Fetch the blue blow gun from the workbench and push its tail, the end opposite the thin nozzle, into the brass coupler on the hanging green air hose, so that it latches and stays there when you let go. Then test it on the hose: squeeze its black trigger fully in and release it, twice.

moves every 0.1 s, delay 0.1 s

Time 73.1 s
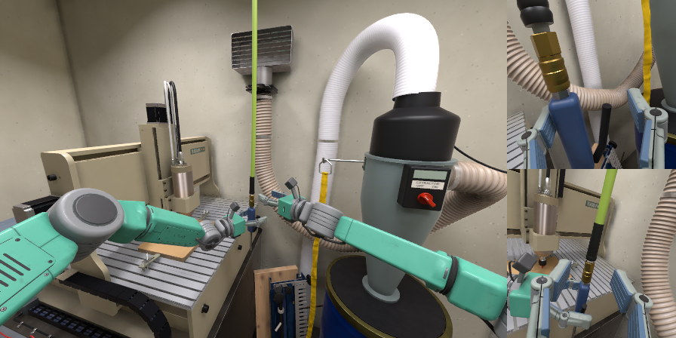C514 R509556403439501579579500561050e599562296 L499584421576500565565500424081e420539323

hold
L499498497
L497498494
L493497489
L485496482e486490498
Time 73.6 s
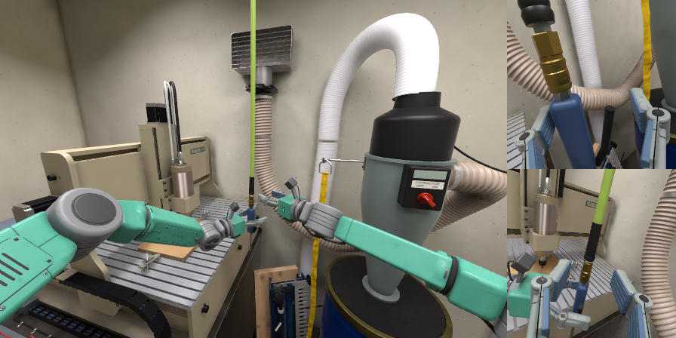C514 R509557403439501579579500561050e599562296 L498584420576500565565500424085e417538322

L477494476
L471494472
L469494471
L472494474
L477495479
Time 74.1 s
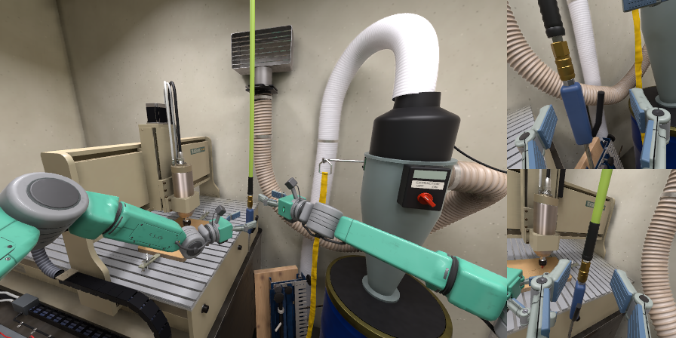C514 R509556403439501579579500561050e599562296 L485583408575500566566500425085e401529318

L487496487
hold
hold
hold
hold
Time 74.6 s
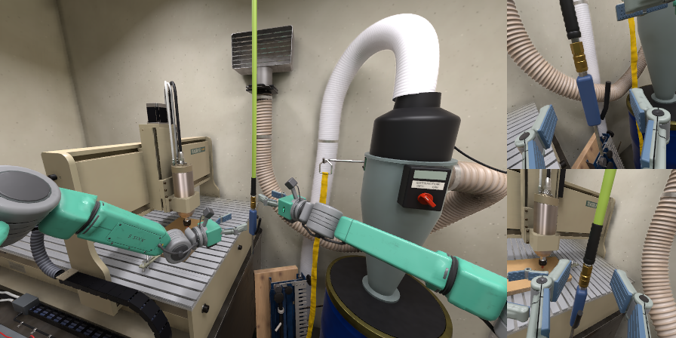C514 R509557403439501579579500561050e599562296 L481582404576500565565500424085e398527317

hold
hold
L501498498
hold
hold
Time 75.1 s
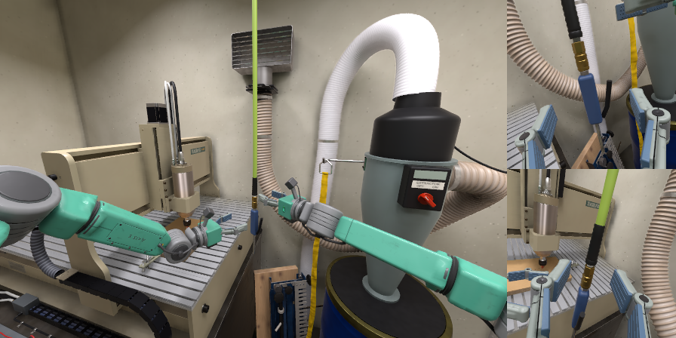C514 R509557403439501579579500561050e599562296 L481582404576500565565500424085e398527317

hold
hold
hold
hold
hold
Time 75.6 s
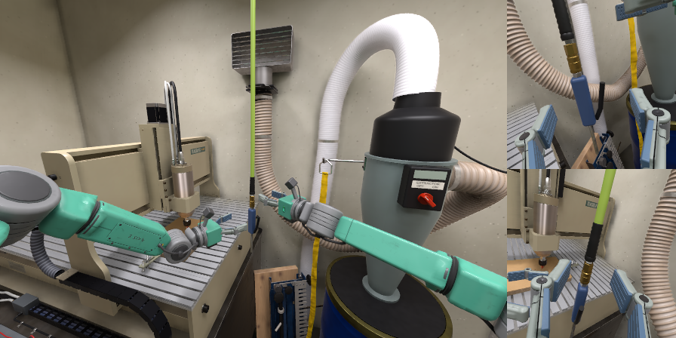C514 R509557403439501579579500561050e599562296 L481582404576500565565500424085e398527317

hold
hold
hold
hold
hold
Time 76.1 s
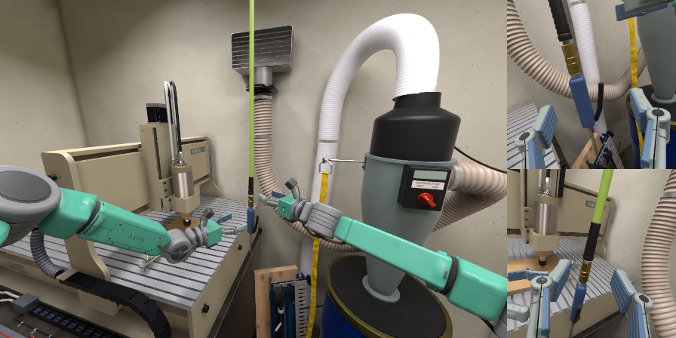C514 R509557403439501579579500561050e599562296 L481582404576500565565500424085e398527317

R501498498
hold
hold
hold
hold
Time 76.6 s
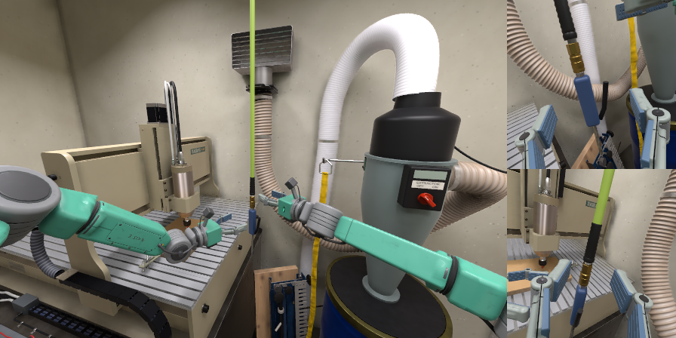C514 R509556403439501579579500561050e599562296 L481582404576500565565500424085e398527317

hold
hold
hold
hold
hold
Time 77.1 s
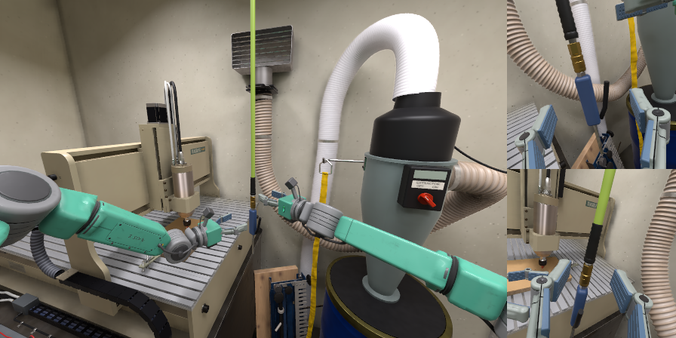C514 R509556403439501579579500561050e599562296 L481582404576500565565500424085e398527317

hold
hold
hold
hold
hold
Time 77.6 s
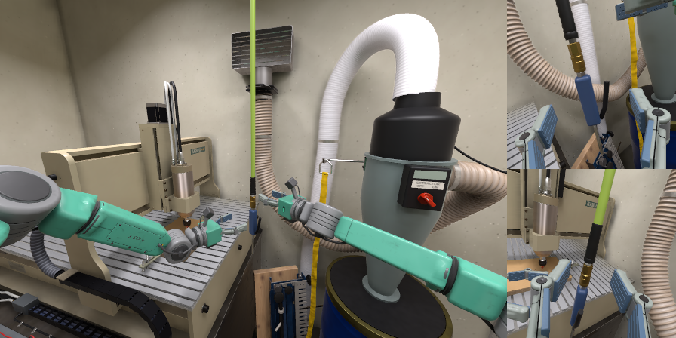C514 R509556403439501579579500561050e599562296 L481582404576500565565500424085e398527317

done
